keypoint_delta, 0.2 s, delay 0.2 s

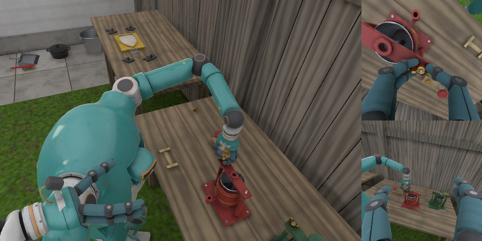R -101 458 273, 84 10 53, 54 -21 -82, 126, tips 0 -75 146, 12 74 147, -12 74 147. L 221 833 636, -1 100 0, -80 -1 59, 15, tips 0 17 144, 12 -15 146, -12 -16 146. Base. Camera 1794, 3 70 72, 100 -5 0

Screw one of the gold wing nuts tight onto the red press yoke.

R500500500 L497479505485501512525499483t500514501i500489501m500486500
